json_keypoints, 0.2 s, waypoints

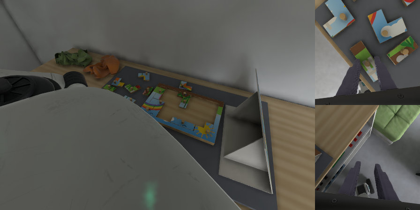R 360 -271 305, 22 -12 -97, -49 -87 0, 34. L 112 514 36, 0 12 -99, 100 2 0, 34. Base. Head 55 47. Camera 116 66 570, 39 56 -73, 82 -57 0
{"right": {"points": [334.4, -256.4, 420.8, 373.7, -247.3, 304.7, 347.2, -294.3, 304.5]}, "left": {"points": [112.0, 499.7, 155.6, 138.7, 514.4, 36.4, 84.9, 513.5, 36.4]}, "base": [0.0, 0.0, 0.000], "head": [0.961, 0.819]}

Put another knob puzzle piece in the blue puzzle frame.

{"right": {"points": [334.3, -256.6, 420.8, 373.7, -247.4, 304.7, 347.1, -294.4, 304.5]}, "left": {"points": [111.7, 499.6, 153.4, 136.6, 514.4, 34.3, 86.3, 513.4, 34.3]}}
